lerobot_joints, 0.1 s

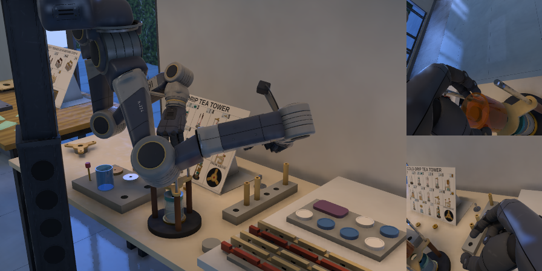R joints 78 51 -59 75 104 -105 -21, 384 -322 323, -44 63 -64, 82 57 0, 13, tips 15 27 124, 16 67 125, 6 43 74, -10 40 66, -21 39 59. L joints -64 15 23 107 32 -108 -72, 232 -95 228, 7 -5 -100, 58 81 0, 47, tips 15 -13 124, 24 -74 126, 6 -75 125, -10 -42 56, -22 -42 51. Torso joints 662. Base. Camera -110 -1365 772, 31 89 -35, 94 -34 -2
{"right_j1.pos": 78.5, "right_j2.pos": 51.0, "right_j3.pos": -59.1, "right_j4.pos": 74.9, "right_j5.pos": 104.2, "right_j6.pos": -105.4, "right_j7.pos": -21.0, "right_grip.pos": 14, "right_thumb_x.pos": 15.4, "right_thumb_y.pos": 26.8, "right_thumb_z.pos": 124.1, "right_index_x.pos": 15.6, "right_index_y.pos": 67.1, "right_index_z.pos": 125.2, "right_middle_x.pos": 6.2, "right_middle_y.pos": 43.0, "right_middle_z.pos": 73.9, "right_ring_x.pos": -9.7, "right_ring_y.pos": 40.3, "right_ring_z.pos": 66.1, "right_little_x.pos": -21.5, "right_little_y.pos": 38.8, "right_little_z.pos": 59.3, "left_j1.pos": -64.3, "left_j2.pos": 14.6, "left_j3.pos": 22.7, "left_j4.pos": 107.1, "left_j5.pos": 32.2, "left_j6.pos": -108.2, "left_j7.pos": -71.9, "left_grip.pos": 49, "left_thumb_x.pos": 15.3, "left_thumb_y.pos": -12.6, "left_thumb_z.pos": 124.3, "left_index_x.pos": 23.5, "left_index_y.pos": -74.4, "left_index_z.pos": 125.6, "left_middle_x.pos": 6.0, "left_middle_y.pos": -75.0, "left_middle_z.pos": 125.2, "left_ring_x.pos": -10.1, "left_ring_y.pos": -42.2, "left_ring_z.pos": 56.0, "left_little_x.pos": -22.0, "left_little_y.pos": -42.3, "left_little_z.pos": 50.9, "t1.pos": 662.1, "forward.pos": 0.0, "left.pos": 0.0, "turn_left.pos": 0.0}

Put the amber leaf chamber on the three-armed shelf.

{"right_j1.pos": 78.5, "right_j2.pos": 51.0, "right_j3.pos": -59.1, "right_j4.pos": 74.9, "right_j5.pos": 104.2, "right_j6.pos": -105.4, "right_j7.pos": -21.0, "right_grip.pos": 14, "right_thumb_x.pos": 15.3, "right_thumb_y.pos": 27.1, "right_thumb_z.pos": 124.1, "right_index_x.pos": 15.5, "right_index_y.pos": 66.1, "right_index_z.pos": 125.3, "right_middle_x.pos": 6.1, "right_middle_y.pos": 43.1, "right_middle_z.pos": 74.2, "right_ring_x.pos": -9.7, "right_ring_y.pos": 40.5, "right_ring_z.pos": 66.0, "right_little_x.pos": -21.3, "right_little_y.pos": 38.8, "right_little_z.pos": 59.4, "left_j1.pos": -63.9, "left_j2.pos": 14.9, "left_j3.pos": 22.9, "left_j4.pos": 106.0, "left_j5.pos": 32.5, "left_j6.pos": -108.1, "left_j7.pos": -72.3, "left_grip.pos": 34, "left_thumb_x.pos": 16.2, "left_thumb_y.pos": -27.9, "left_thumb_z.pos": 122.3, "left_index_x.pos": 22.6, "left_index_y.pos": -66.4, "left_index_z.pos": 124.4, "left_middle_x.pos": 6.0, "left_middle_y.pos": -67.0, "left_middle_z.pos": 123.3, "left_ring_x.pos": -10.1, "left_ring_y.pos": -42.8, "left_ring_z.pos": 56.0, "left_little_x.pos": -21.6, "left_little_y.pos": -42.3, "left_little_z.pos": 50.8, "t1.pos": 662.2, "forward.pos": 0.0, "left.pos": 0.0, "turn_left.pos": 0.0}
